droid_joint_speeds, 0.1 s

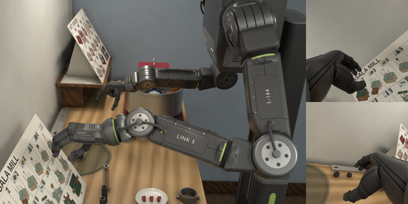R joints -18 13 -3 113 -25 -45 63, 449 -278 175, 43 5 -90, 75 -57 33, 62, tips 12 2 105, 20 76 106, 6 77 105, -8 34 55, -18 33 50. L joints -14 39 -1 121 3 -34 36, 500 310 304, 58 0 -82, -82 0 -58, 22, tips 12 -22 104, 18 -57 106, 3 -57 106, -11 -58 102, -23 -59 92. Torso joints 924. Base. Camera 339 1106 795, -5 -91 -40, -100 3 5

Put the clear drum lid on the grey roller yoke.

[0.68, -0.12, -0.47, -0.77, 0.13, -0.29, -0.36, 0.23, 0.000, 0.000, 0.000, 0.000, 0.000, 0.000, 0.000, 0.000, 0.000, 0.000, 0.000, 0.000, 0.000, 0.000, 0.000, -0.01, -0.01, 0.00, 0.00, -0.01, 0.01, 0.00, 0.72, 0.000, 0.000, 0.000, 0.000, 0.000, 0.000, 0.000, 0.000, 0.000, 0.000, 0.000, 0.000, 0.000, 0.000, 0.000, 0.003, 0.000, 0.000, 0.00]
